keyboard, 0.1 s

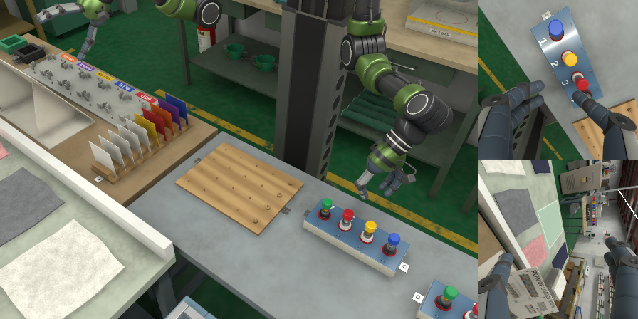R -480 495 994, -71 44 -55, -35 -90 -27, 126, tips 0 -75 146, 12 74 147, -12 74 147. L 327 741 654, 0 100 0, -95 0 -32, 40, tips 0 29 145, 12 -28 146, -12 -28 146. Base. Camera 897, -1 69 72, 100 1 0

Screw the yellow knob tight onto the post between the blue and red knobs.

L> d1 r1 w3 q1
